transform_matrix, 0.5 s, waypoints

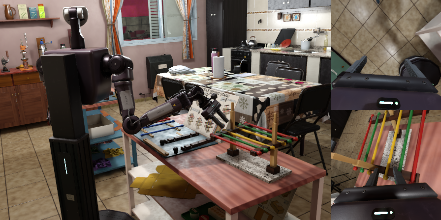R 216 -710 205, 8 -67 -74, -90 27 -34, 42. L 386 462 65, 13 9 -99, 1 -100 -9, 110. Base. Camera -1305 -993 725, 89 35 -27, 35 -93 -5
right matrix: -0.424 -0.902 0.080 0.216 -0.696 0.268 -0.666 -0.710 0.579 -0.338 -0.742 0.205; gripper: 0.042
left matrix: 0.992 0.005 0.125 0.386 -0.006 -0.996 0.086 0.462 0.125 -0.086 -0.988 0.065; gripper: 0.110
base: 0.000 0.000 0.000

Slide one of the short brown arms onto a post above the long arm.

right matrix: 0.118 -0.950 0.290 0.280 -0.717 -0.283 -0.637 -0.629 0.687 -0.132 -0.714 0.171
left matrix: 0.992 0.005 0.125 0.386 -0.006 -0.996 0.085 0.462 0.125 -0.085 -0.988 0.065
